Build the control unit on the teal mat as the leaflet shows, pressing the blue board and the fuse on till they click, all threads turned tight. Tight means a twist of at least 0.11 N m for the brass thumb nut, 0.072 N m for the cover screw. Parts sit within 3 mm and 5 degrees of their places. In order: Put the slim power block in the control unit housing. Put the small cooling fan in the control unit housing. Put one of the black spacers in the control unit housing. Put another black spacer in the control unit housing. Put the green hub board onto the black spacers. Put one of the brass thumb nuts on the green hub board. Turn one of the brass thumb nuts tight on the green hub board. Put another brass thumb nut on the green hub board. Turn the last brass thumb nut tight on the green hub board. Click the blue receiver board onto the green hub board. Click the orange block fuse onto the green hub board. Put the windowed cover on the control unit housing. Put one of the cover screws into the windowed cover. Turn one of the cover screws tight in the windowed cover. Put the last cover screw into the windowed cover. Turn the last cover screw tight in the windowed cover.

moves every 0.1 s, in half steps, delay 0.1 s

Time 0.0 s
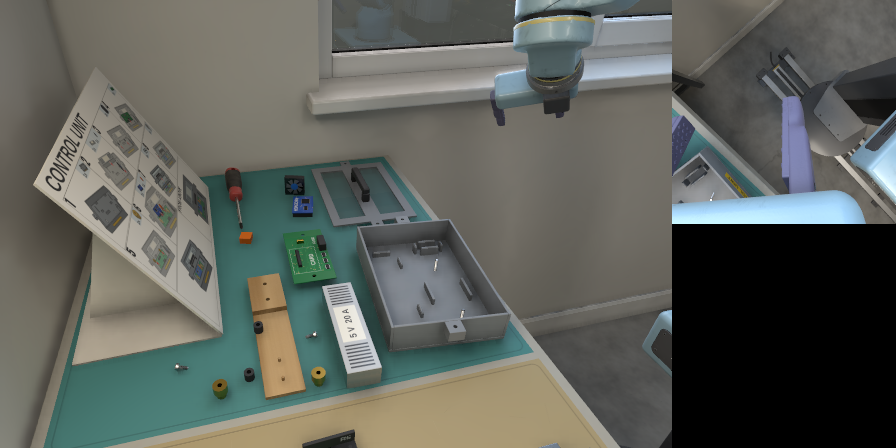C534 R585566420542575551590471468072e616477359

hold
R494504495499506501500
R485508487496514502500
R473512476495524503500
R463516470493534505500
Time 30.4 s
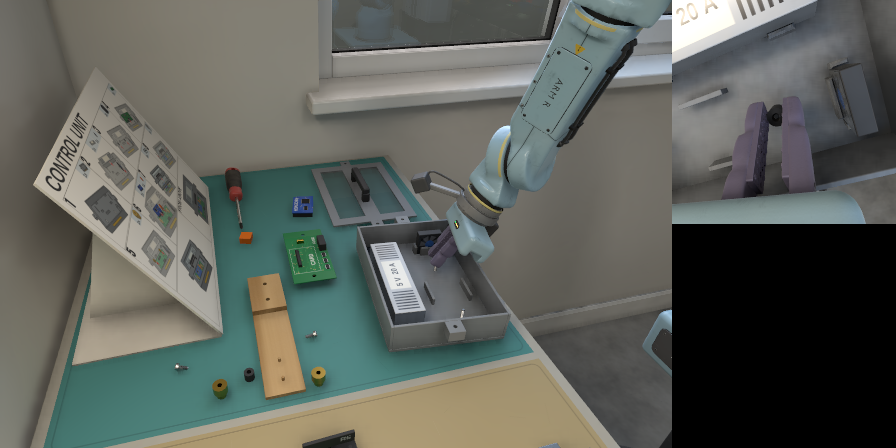C534 R540617396450587500501500600012e581499365

R500510500
R500512500
R500512500
R500510500
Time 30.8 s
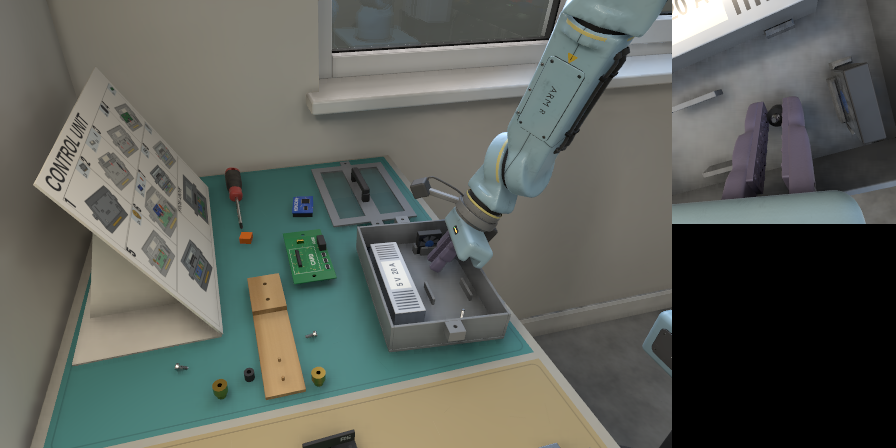C534 R540620396450587500501500600011e579501366

R500508500
hold
R500500500
hold
hold
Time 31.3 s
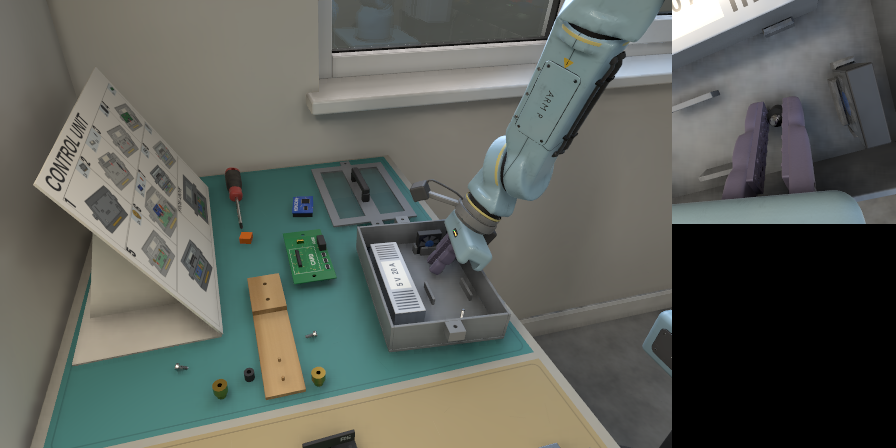C534 R540620396450587500501500600011e578502366

hold
hold
hold
R500500500500500500506
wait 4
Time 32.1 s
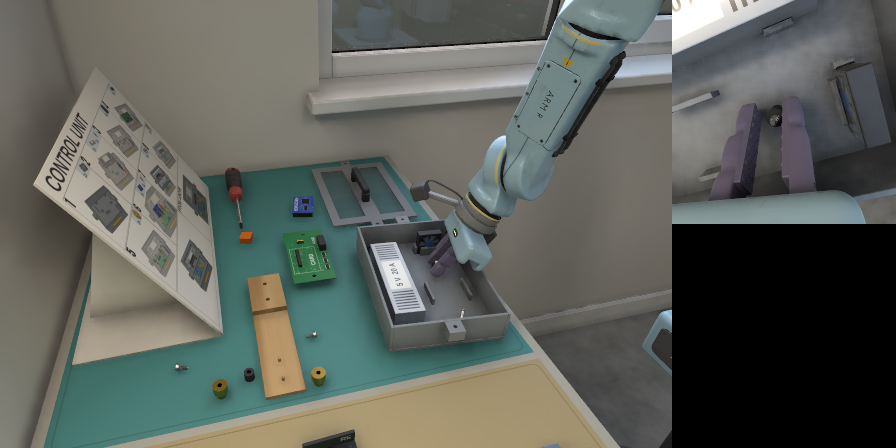C534 R540621396450587500501500600018e578502366

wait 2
R500494500
R499474501
R496454499
R484446488500498500500
R464450474500496500500
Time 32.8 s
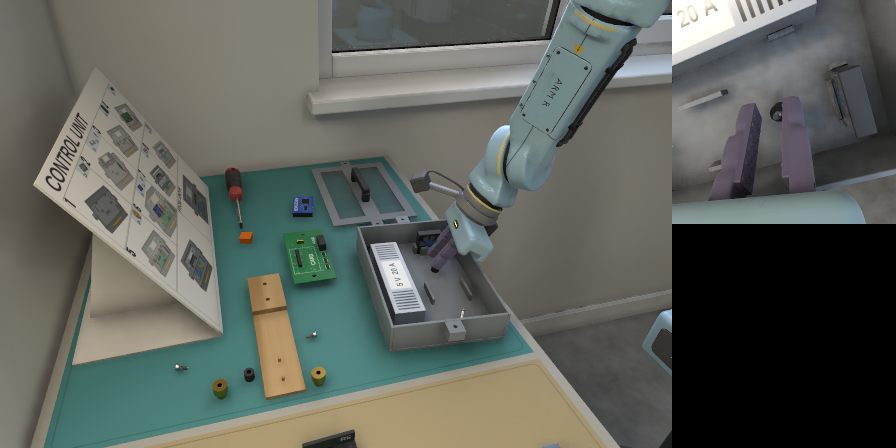C534 R539615396450587500501500600018e582498365

R441468455500494500500
R423488442500492500503
R411498434500490500500
R410498433500490500500
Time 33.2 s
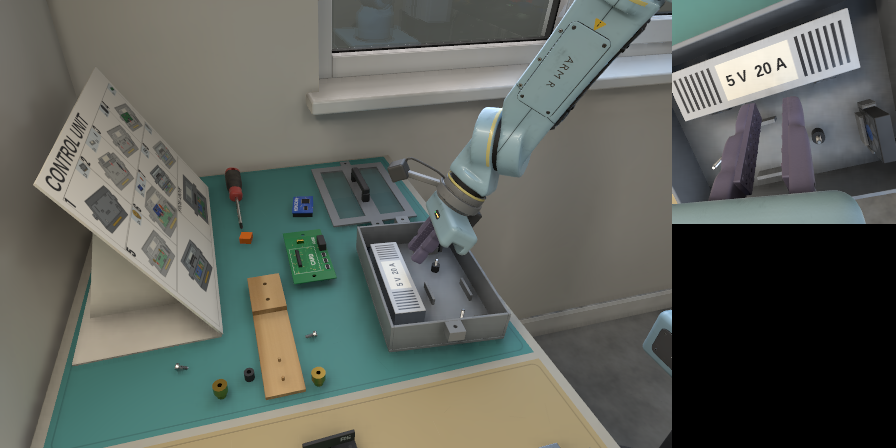C534 R527608387450587498496500600019e585495360

R408498432500490500500
R408500432500490500500
R408500432500490500500
R408498432499490501503
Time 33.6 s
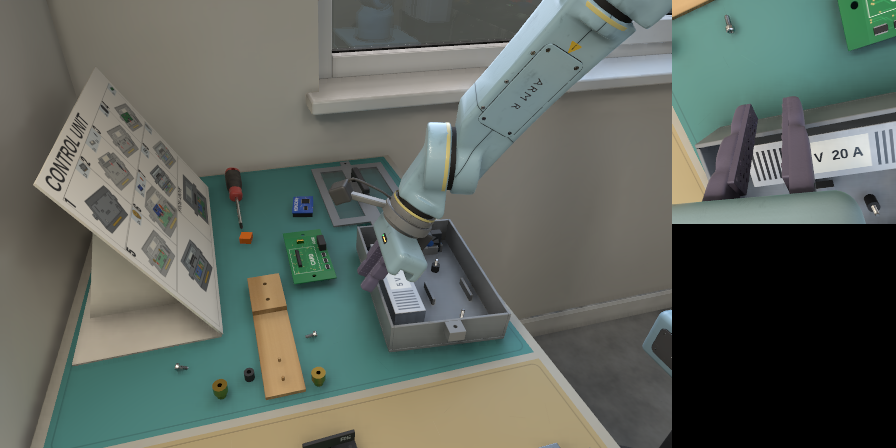C534 R507608373451587494488500599021e577500353

R408498432499490501500
R410500433500490500500
R410502433500490500500
R414504437500490500500
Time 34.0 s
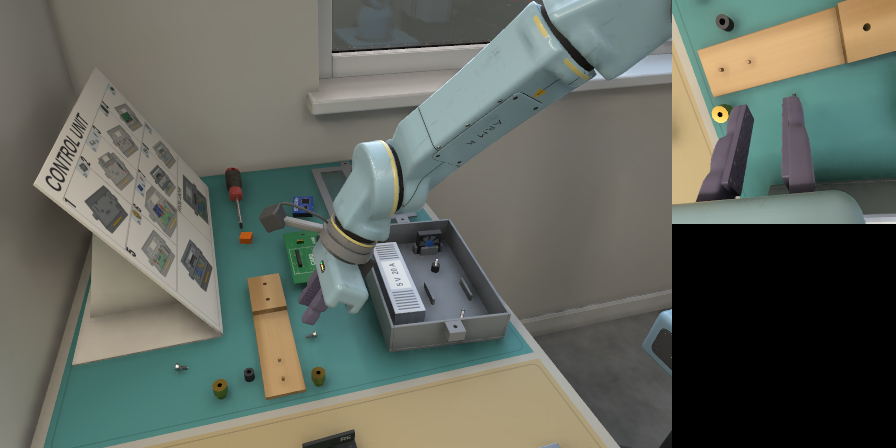C534 R487607358451587490481500598024e569510339

R435518453
R455534466500496503503
R476544484
R493542496
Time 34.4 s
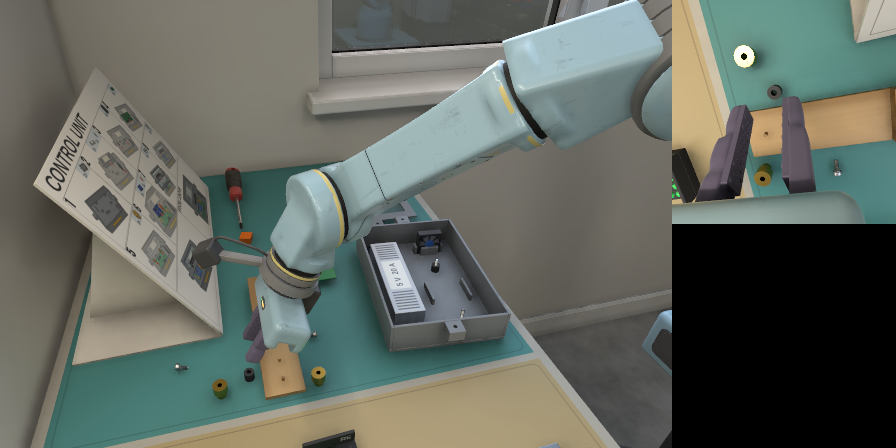C534 R473611347452587488476500597027e561522332

R500524500
R501508501
hold
hold
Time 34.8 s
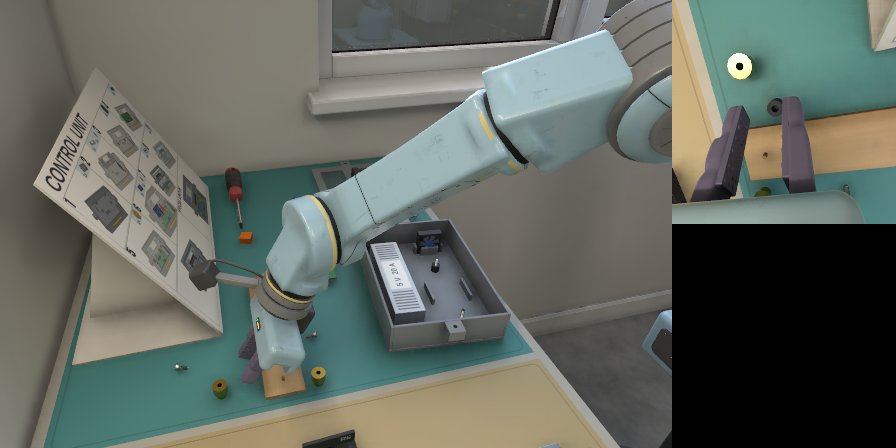C534 R471617346451586488475500597027e559526332

R499510499
R497520497
R498524496
R501518496
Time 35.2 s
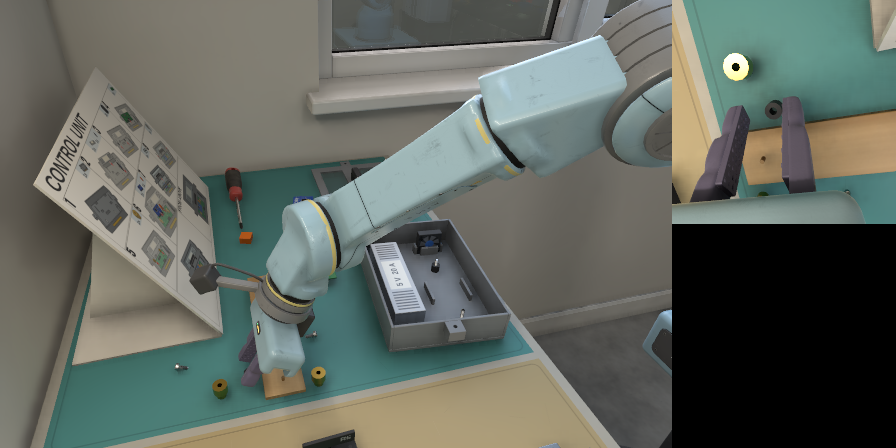C534 R471619346451586488475500597026e559527333

R501510499
hold
hold
R500498500499498499483
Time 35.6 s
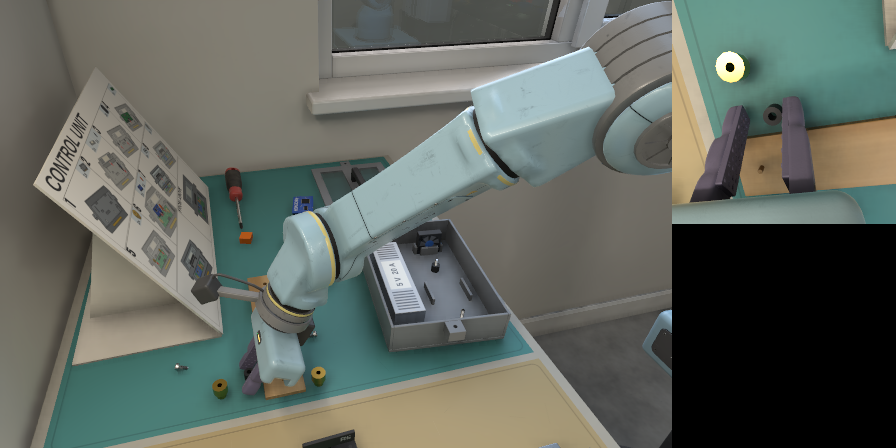C534 R471622346451586488475500597026e558529333

hold
R500500500500500500500
hold
hold
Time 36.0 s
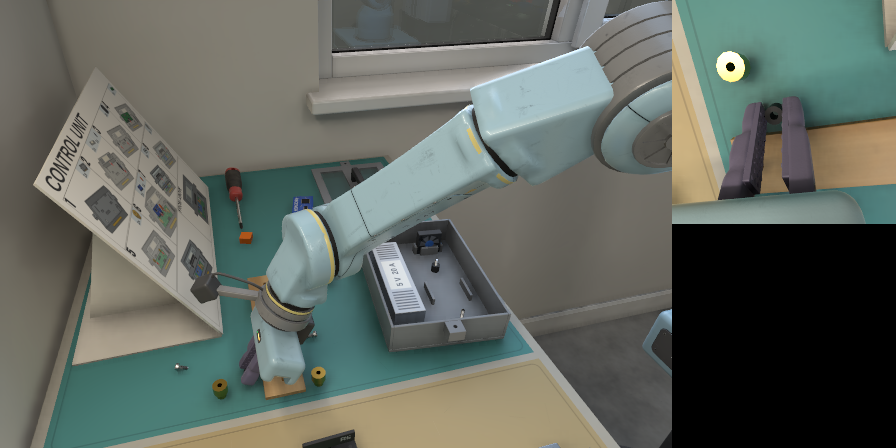C534 R471622346452587487475500597012e558529333

hold
R500474500500500500497
R504450501
R526440507500502500500
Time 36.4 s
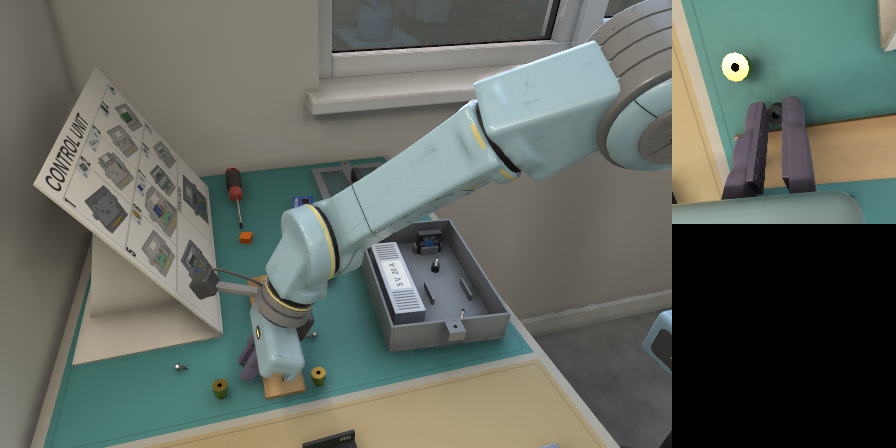C534 R471618346452587487475500597011e558528333

R549450517501506499500
R577464525500510500500
R598480531500510500500
R610488536500510500500
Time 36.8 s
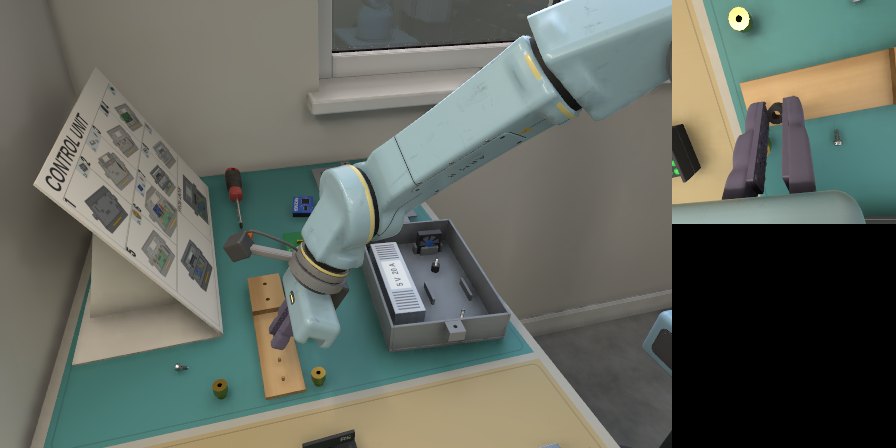C534 R484609350451586490480500598011e566514333

R610490536500512500500
R604492534501512499500
R597492530500510497500e547454528
R598494531499510499500e542462498
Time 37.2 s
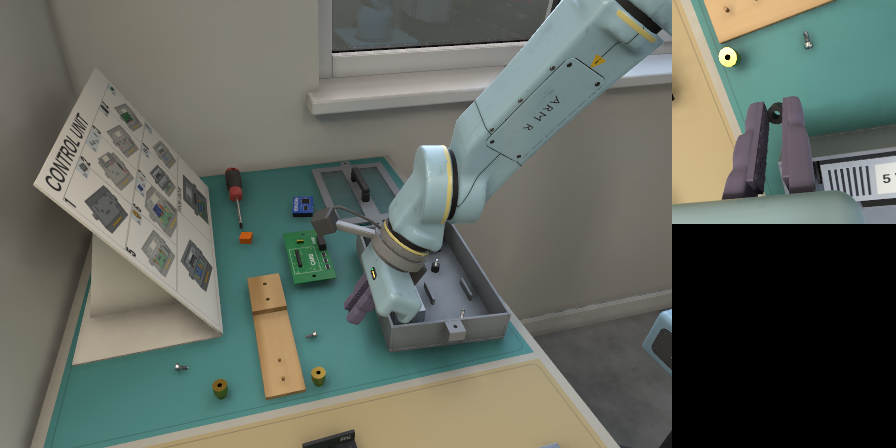C534 R507607357450587494488500599011e578499344

R604492534500510500500
R608492535501510499500
R608492535500512500500
R595502531500510500500
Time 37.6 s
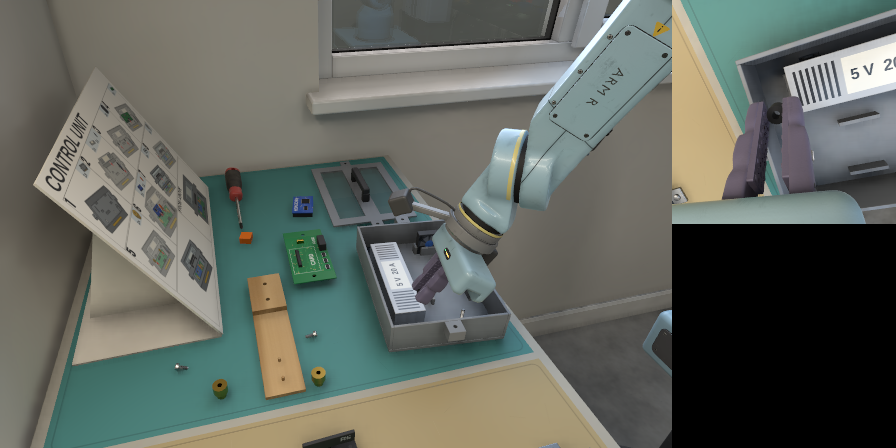C534 R530605364450587498496500600011e588491343

R571520523501508499500
R545536516
R520544507500502500500
R506536502
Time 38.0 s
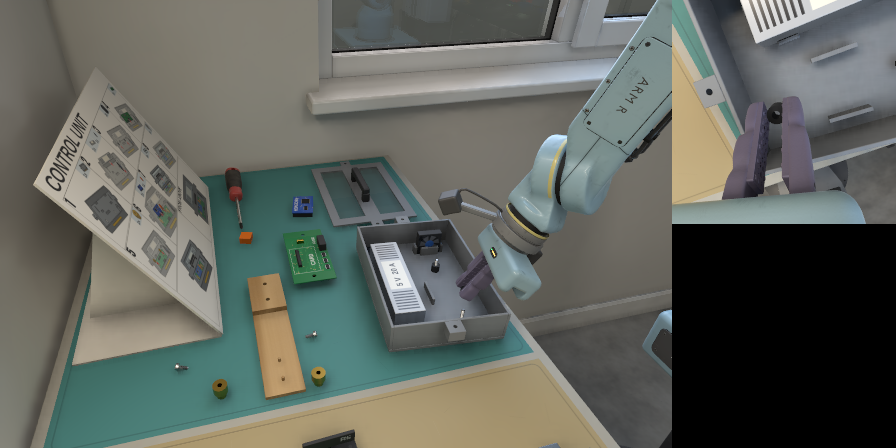C534 R544609369450587500501500600011e589490340

R500518500
R500504500
hold
hold
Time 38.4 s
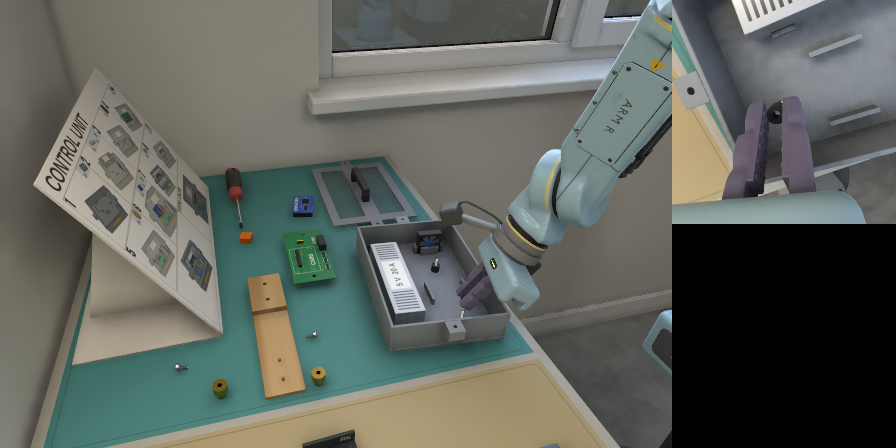C534 R544613369450587500501500600011e584494339

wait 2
R500500497
R498502496
hold
R499504499
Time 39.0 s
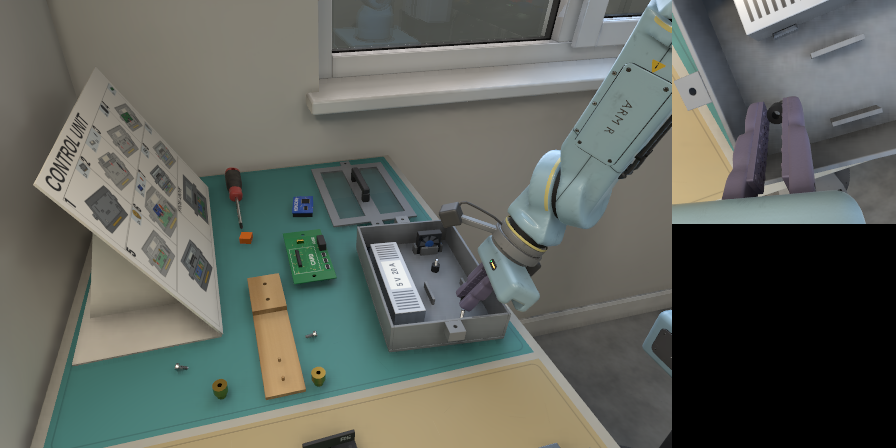C534 R544613368450587500501500600011e584495339

R500506500
R500510500
R500510500
R500510500
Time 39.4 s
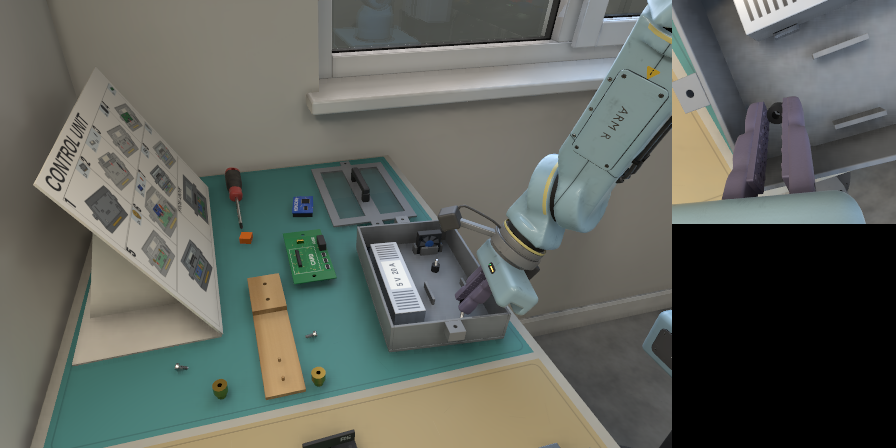C534 R544614368450587500501500600011e582496338

R500510500
R500512500
R500512500
R501510501
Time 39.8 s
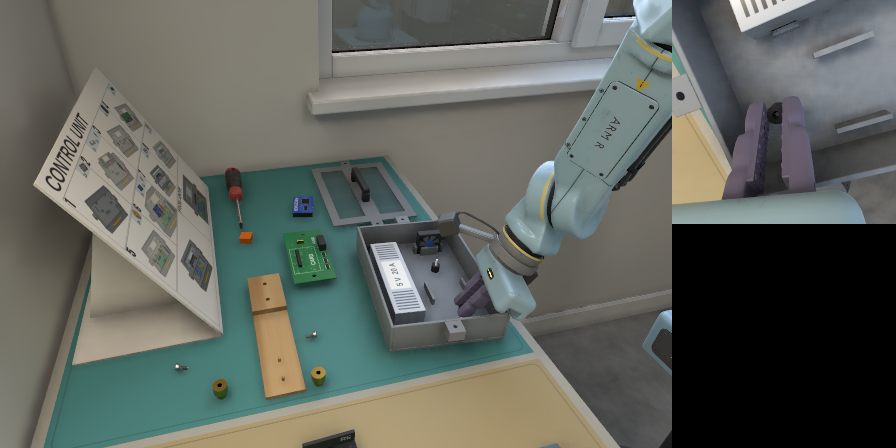C534 R544617368450587500501500600011e580498338

R501510501
R500510500
R500512500
R500510500
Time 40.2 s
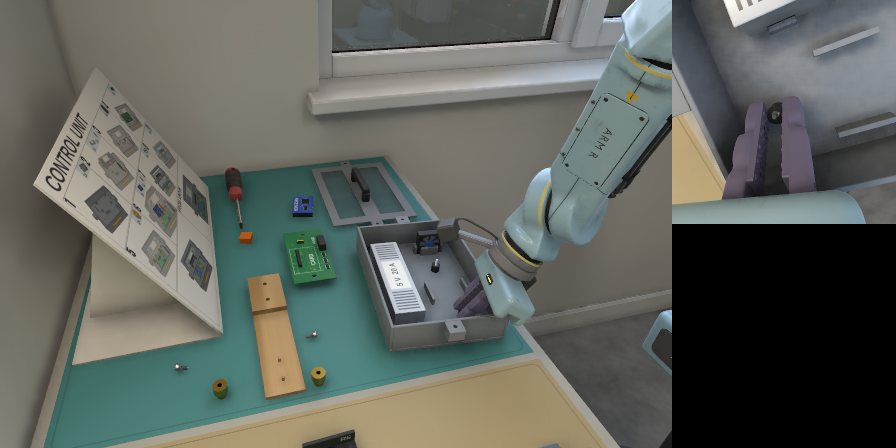C534 R544619368450587500501500600011e578500337

R500506500
R500500500
hold
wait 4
R500500500500500500510
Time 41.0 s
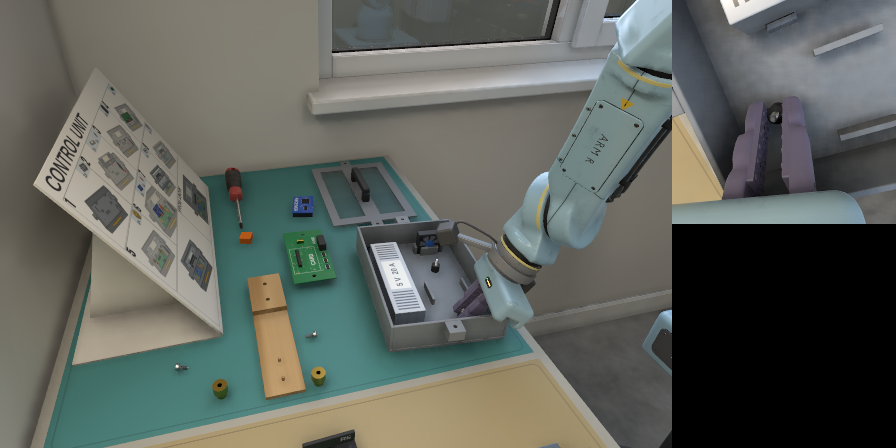C534 R544620368450587500501500600011e577501337

hold
hold
hold
hold
